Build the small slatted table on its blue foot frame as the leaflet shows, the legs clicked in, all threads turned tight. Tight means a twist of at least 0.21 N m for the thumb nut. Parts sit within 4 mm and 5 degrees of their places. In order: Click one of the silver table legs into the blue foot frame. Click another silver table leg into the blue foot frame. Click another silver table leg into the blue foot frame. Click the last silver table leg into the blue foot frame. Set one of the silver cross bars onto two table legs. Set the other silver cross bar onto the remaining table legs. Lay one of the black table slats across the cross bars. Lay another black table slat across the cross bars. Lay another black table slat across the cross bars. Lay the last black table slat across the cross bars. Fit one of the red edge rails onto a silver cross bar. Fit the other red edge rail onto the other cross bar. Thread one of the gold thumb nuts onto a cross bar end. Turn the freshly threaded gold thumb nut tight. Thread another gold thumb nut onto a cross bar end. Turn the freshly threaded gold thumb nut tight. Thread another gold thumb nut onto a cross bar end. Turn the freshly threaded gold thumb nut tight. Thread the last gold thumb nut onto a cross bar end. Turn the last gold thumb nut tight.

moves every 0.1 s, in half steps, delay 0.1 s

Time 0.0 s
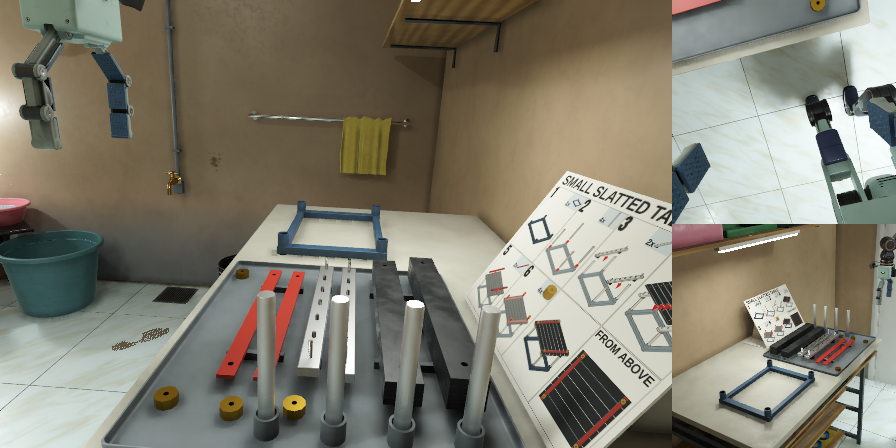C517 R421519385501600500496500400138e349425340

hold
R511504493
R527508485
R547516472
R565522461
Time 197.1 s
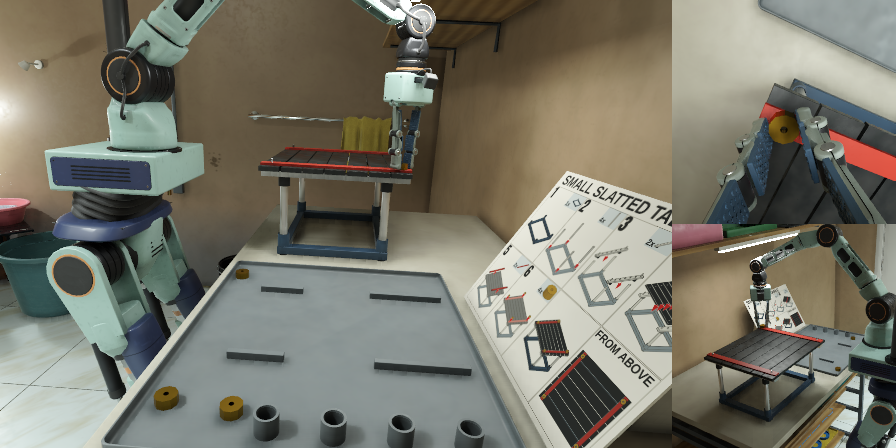C517 R537532488501600500409500460026e456431476

R500502498500610498500e497496521
R500502498500610500500
R500502498500608500500
R500502500498608500500
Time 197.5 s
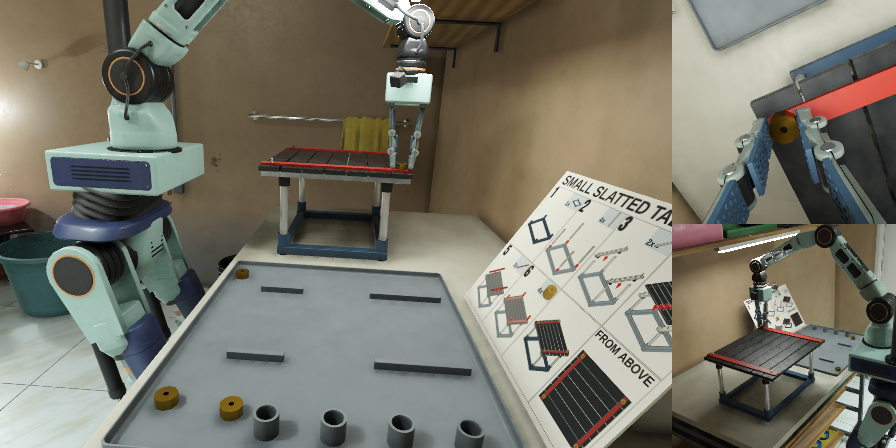C517 R537532488501600500408501539026e456430481

R500502500498608500500
R500502498500602498510
R500502498500564498509
hold
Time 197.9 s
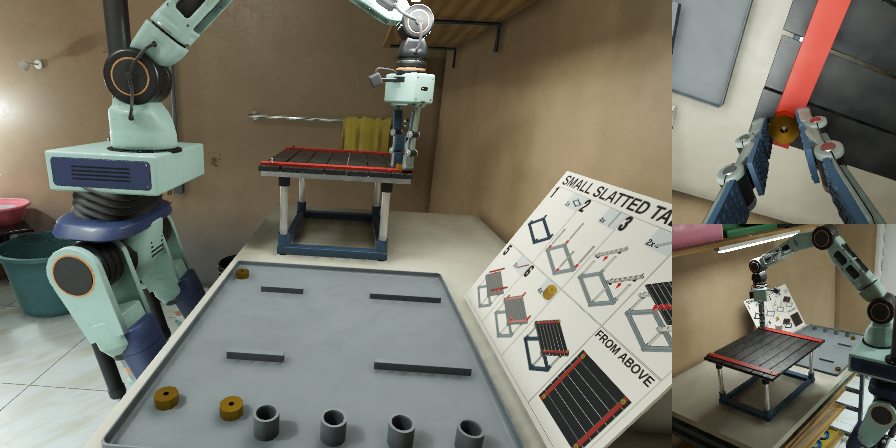C517 R537533488501600500460501592032e455430487

R500498502500502500500
hold
hold
hold
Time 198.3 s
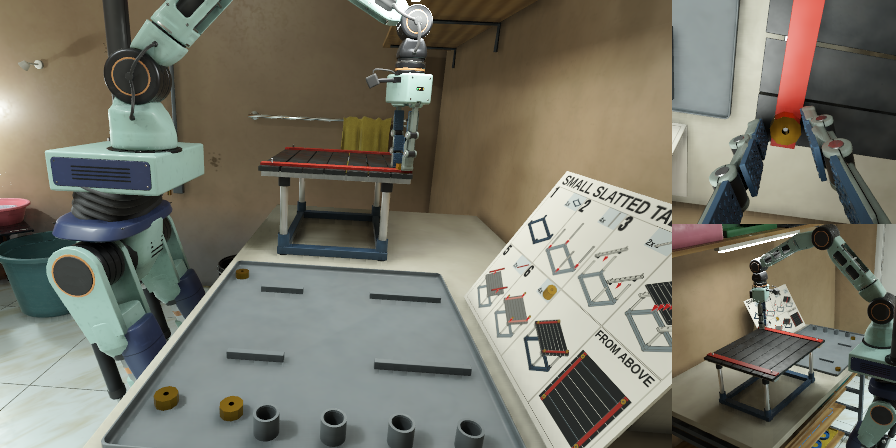C517 R537533488501600500464501593035e455430487

R500500502500454500500
R500500500500408500500
R501500498498390500500e503500468
R500500500498390500500
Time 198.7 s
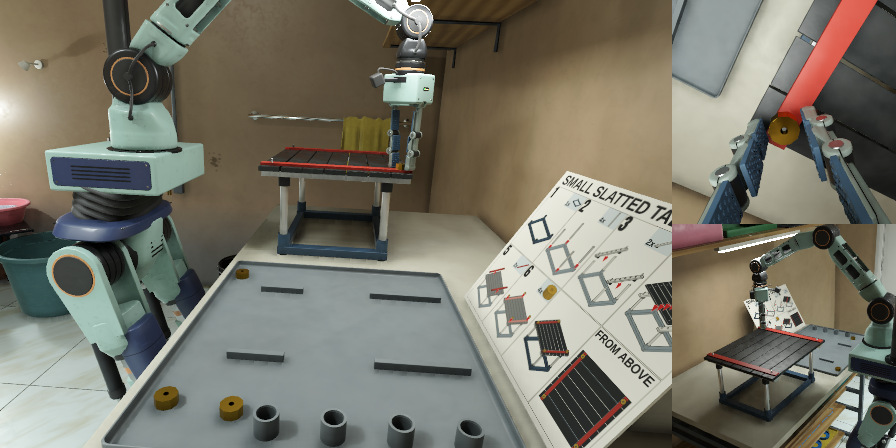C517 R537532488501600499428501569035e455430485

R500500502500390502500
R500500500500390502500
R500500500500390500500
R498502500500390500500
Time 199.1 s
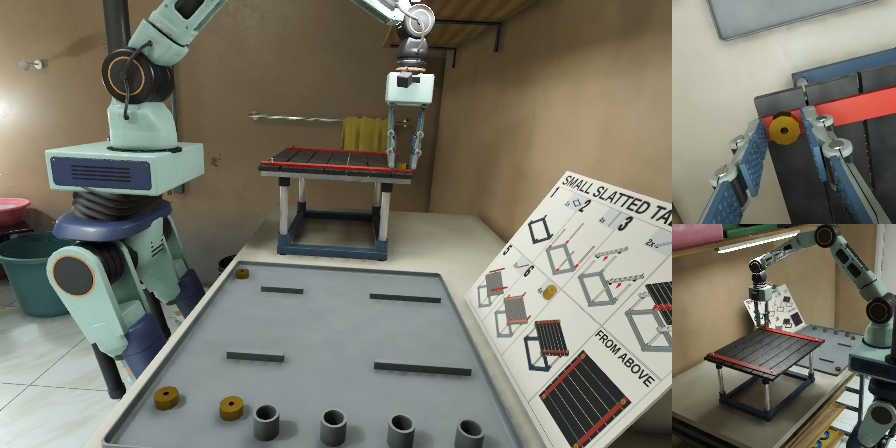C517 R537532488501600499400501493035e456430479

R500500500500392500500
R502500500500390502500e504508468
R500500500500392502500
R500500498500390500500
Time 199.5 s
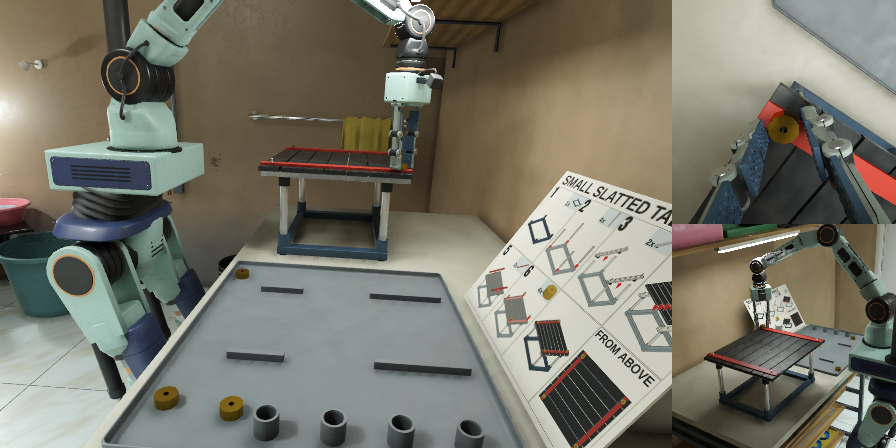C517 R537532488501600499445500417035e457431471

R500500500500390500500
R500500500500392500500
R500502500500390500500e504512468
R500500500500396500500
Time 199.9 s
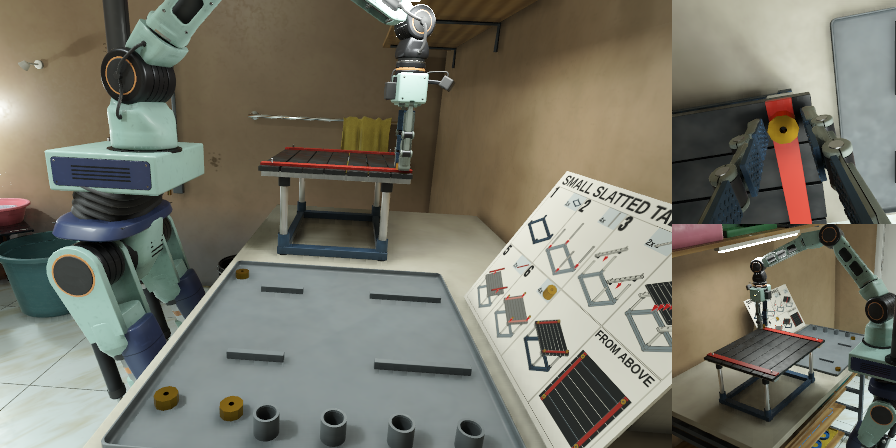C517 R537532488501600499514499401035e457433467

R500500500500436500500
R500500502500478500500
hold
R500500500500500500483
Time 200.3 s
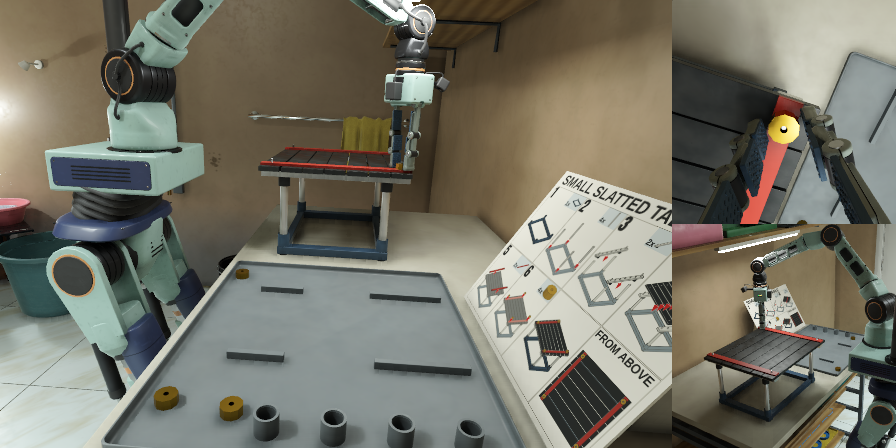C517 R537532488501600500551499414035e458434463

hold
hold
hold
hold
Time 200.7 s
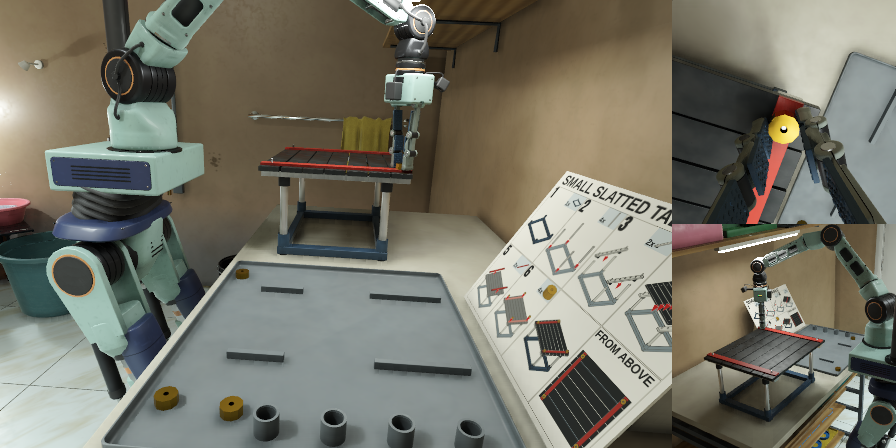C517 R537533488501600500551499414026e458434463

hold
R500500500500544500500
R500500500500588500500
R500500500500606500490
R500500500500606500500
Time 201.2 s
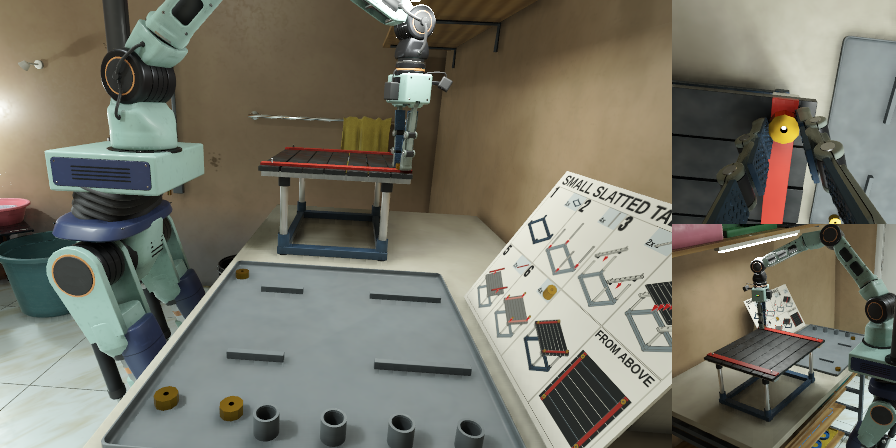C517 R537533488501600499512499401026e457433468

R500500498500606500500e499494521
R500500498500604500500
R500500498500606500500
R500500498500606500500
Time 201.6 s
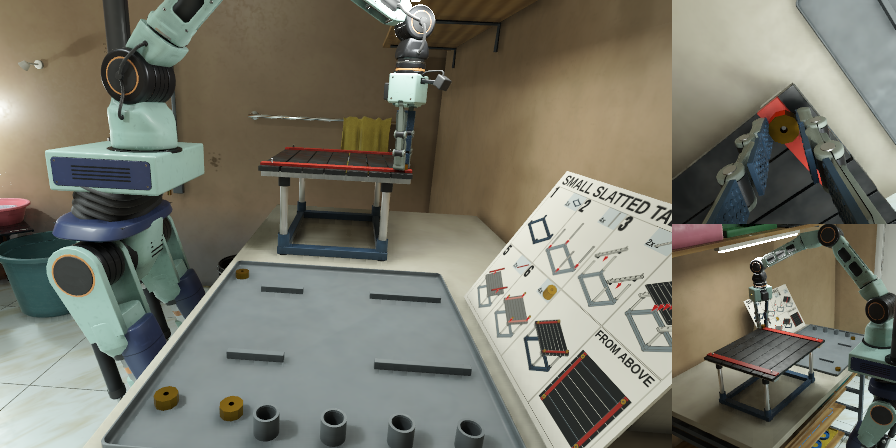C517 R537533488501600500438500422026e457431473

R500500498500608500500
R500500498500606500500
R500500498500606498500
R500500498500606498500e497496519
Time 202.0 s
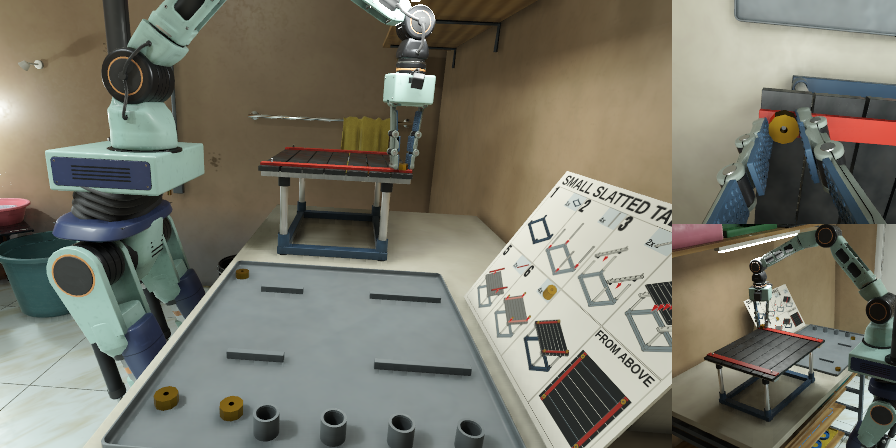C517 R537533488501600500401501490026e456430479

R500500498500606498500
R500500498500598498500
R500500498500562500500
hold
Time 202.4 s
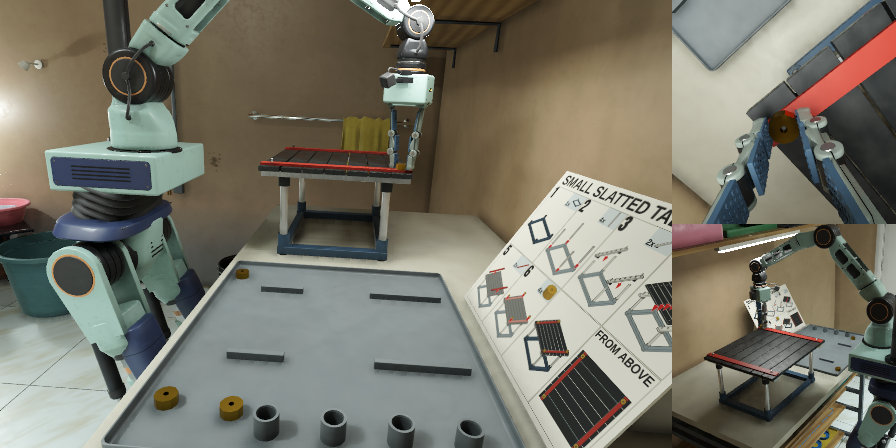C517 R537533488501600500419501558026e456430483

R500500500500506500500
hold
R500500500500502500510
R500500500500502500509
